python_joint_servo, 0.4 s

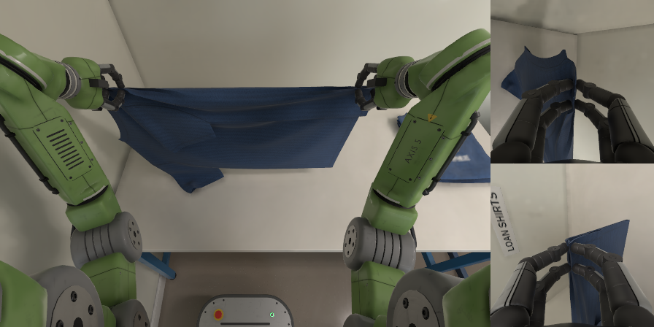R joints 17 -9 77 86 140 139 -61, 562 -285 423, 72 1 -69, -69 0 -72, 1, tips 18 -12 146, 18 6 143, -18 7 143, -18 -10 145. L joints 21 -3 69 90 139 144 -66, 559 312 423, 72 0 -69, 69 0 72, 0, tips 18 10 145, 18 -6 143, -18 -6 143, -18 9 145. Torso joints 749. Base. Head 0 56. Camera 104 0 784, 56 0 -83, 0 -100 0
right.servo_j([0.290, -0.150, 1.339, 1.496, 2.442, 2.422, -1.059])
right.gripper.move(0.001)
right.move_thumb(0.018, -0.012, 0.146)
right.move_index(0.018, 0.006, 0.143)
right.move_middle(-0.018, 0.007, 0.143)
right.move_ring(-0.018, -0.010, 0.145)
left.servo_j([0.370, -0.049, 1.209, 1.564, 2.433, 2.511, -1.154])
left.gripper.move(0.000)
left.move_thumb(0.018, 0.010, 0.145)
left.move_index(0.018, -0.006, 0.143)
left.move_middle(-0.018, -0.006, 0.143)
left.move_ring(-0.018, 0.009, 0.145)
torso.move(0.749)
base.move(0.000, 0.000, 0.000)
head.move(0.001, 0.971)

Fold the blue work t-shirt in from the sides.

right.servo_j([0.261, -0.089, 1.219, 1.448, 2.480, 2.320, -0.997])
right.gripper.move(0.000)
right.move_thumb(0.018, 0.013, 0.132)
right.move_index(0.018, -0.021, 0.126)
right.move_middle(-0.018, -0.020, 0.126)
right.move_ring(-0.018, 0.021, 0.125)
left.servo_j([0.334, 0.010, 1.081, 1.524, 2.473, 2.398, -1.083])
left.move_thumb(0.018, -0.011, 0.133)
left.move_index(0.018, 0.022, 0.126)
left.move_middle(-0.018, 0.021, 0.126)
left.move_ring(-0.018, -0.023, 0.125)
head.move(-0.001, 0.970)
